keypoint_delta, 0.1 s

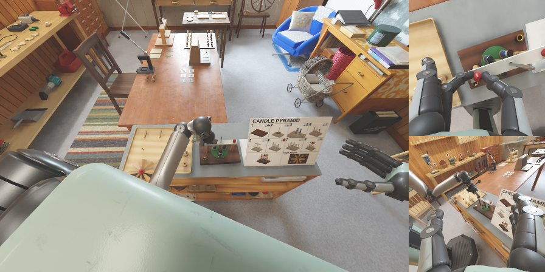R 400 389 169, -77 27 58, 63 14 77, 126, tips 0 -75 145, 23 74 147, 0 74 147, -23 74 147. L 16 688 431, 11 95 29, 94 -1 -33, 12, tips 0 17 145, 23 -84 143, 0 -12 146, -23 -79 144. Base. Head 22 56. Camera 835, 0 83 56, 100 0 0

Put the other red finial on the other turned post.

R500500500500500500500500500 L500500500489500504511500496t500501500i500499500m500501500r500500499 B500500500 E500499
